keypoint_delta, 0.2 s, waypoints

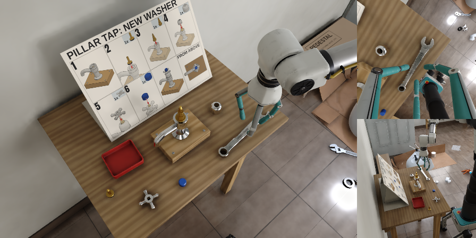R 215 732 446, 0 100 0, 68 0 -73, 48, tips 0 -30 200, 26 15 199, -26 15 200. Base. Camera 1633, 0 85 53, 100 0 0

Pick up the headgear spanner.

R500511502506500492495500506t500506499i494497499m506496499 B500500500
